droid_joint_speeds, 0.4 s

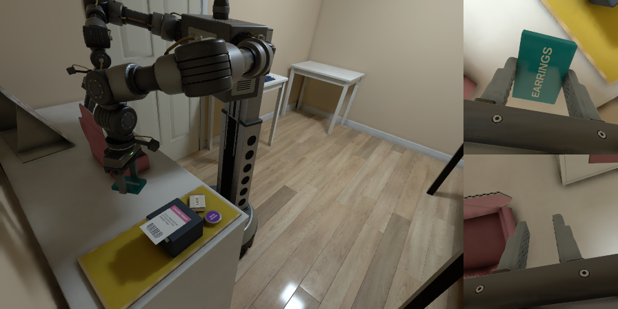R joints 104 31 -115 117 -61 -21 -18, 552 -195 975, 42 8 -90, 18 -98 0, 30. L joints 98 36 -113 97 -72 4 106, 540 289 932, 1 0 -100, 71 71 1, 55. Torso joints 767. Base. Camera 639 868 1407, -53 -64 -55, -80 59 9

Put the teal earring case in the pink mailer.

[0.00, 0.00, 0.00, 0.00, 0.00, 0.00, 0.00, 0.73, 0.06, -0.37, 0.04, 0.53, 0.04, -0.09, -0.20, 0.52, 0.000, 0.000, 0.000, 0.000]
